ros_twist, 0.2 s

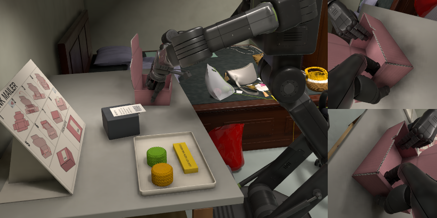R 456 -276 830, 37 -10 -92, 4 100 -9, 5, tips 16 36 124, 24 56 124, 7 56 124, -10 43 56, -22 42 51. L 464 -62 831, 38 3 -92, 1 100 3, 6, tips 15 -37 124, 23 -58 125, 6 -58 125, -10 -42 58, -22 -40 53. Base. Camera 354 1215 1333, 5 -92 -40, -100 -4 -3

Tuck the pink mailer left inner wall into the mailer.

right_twist: {linear: {x: 0.102, y: 0.015, z: -0.005}, angular: {x: 0.00, y: -0.01, z: 0.13}}
right_gripper: {position: 0.000}
right_thumb: {thumb_x: -0.008, thumb_y: -0.001, thumb_z: 0.004}
right_index: {index_x: 0.000, index_y: 0.000, index_z: 0.000}
right_middle: {middle_x: 0.000, middle_y: 0.000, middle_z: 0.000}
right_ring: {ring_x: 0.000, ring_y: 0.000, ring_z: 0.000}
right_little: {little_x: 0.000, little_y: 0.000, little_z: 0.000}
left_twist: {linear: {x: 0.068, y: 0.013, z: -0.001}, angular: {x: 0.00, y: -0.01, z: 0.14}}
left_gripper: {position: 0.000}
left_thumb: {thumb_x: 0.000, thumb_y: 0.000, thumb_z: 0.000}
left_index: {index_x: 0.000, index_y: 0.000, index_z: 0.000}
left_middle: {middle_x: 0.000, middle_y: 0.000, middle_z: 0.000}
left_ring: {ring_x: 0.000, ring_y: 0.000, ring_z: 0.000}
left_little: {little_x: 0.000, little_y: 0.000, little_z: 0.000}
cmd_vel: {linear: {x: 0.000, y: 0.000}, angular: {z: 0.00}}
